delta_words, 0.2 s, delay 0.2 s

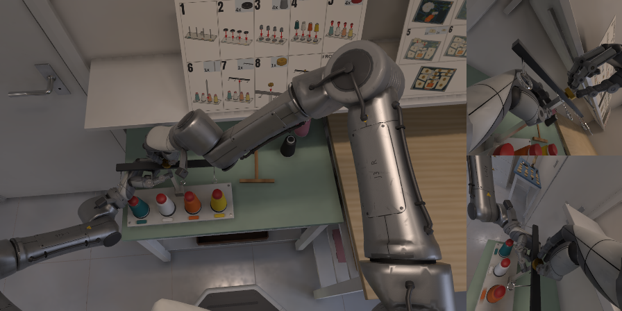R -183 863 378, 0 100 0, -93 0 36, 13, tips 16 36 134, 25 65 136, 7 65 135, -11 43 71. L -192 948 379, 100 0 8, 8 1 -100, 6, tips 16 -37 134, 26 -59 135, 7 -59 134, -11 -47 60. Base. Camera 1884, 0 91 41, 100 0 0

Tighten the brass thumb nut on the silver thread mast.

R down 7 near 1 tipaway 0 open 1t500500500i500500500m500500500r500500499 L down 1 tipaway 0 close 6t494475490i498510496m498514492r500500500 B500500500
